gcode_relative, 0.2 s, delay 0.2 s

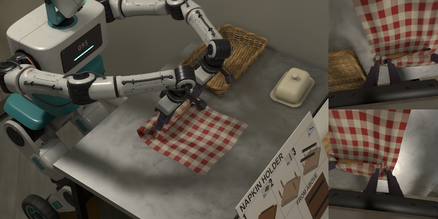R 498 -25 81, -34 1 -94, -5 -100 0, 26. L 509 154 79, -34 2 -94, -5 -100 0, 26. Base. Camera 1244 -1046 1355, -42 59 -69, 82 57 -1

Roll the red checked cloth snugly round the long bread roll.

T1 G91 G1 X34.5 Y-5.0 Z-5.7 A-0.5 B-7.0 C0.0 S31.0
T2 G91 G1 X34.2 Y1.8 Z-5.2 A-0.3 B-7.2 C0.0 S32.9
